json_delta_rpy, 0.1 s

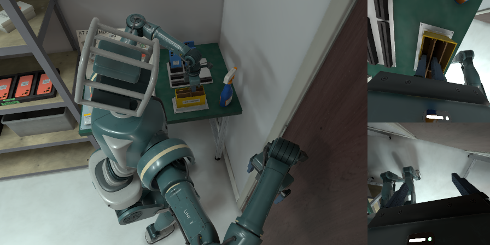R 277 -419 994, 0 0 -100, 0 -100 0, 110. L 412 171 821, 0 0 -100, -41 -91 0, 14. Base. Camera -73 -538 1739, 30 50 -81, 84 -54 -3

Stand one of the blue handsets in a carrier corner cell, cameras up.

{"left": {"position": {"x": -0.2, "y": 0.0, "z": 4.3}}}
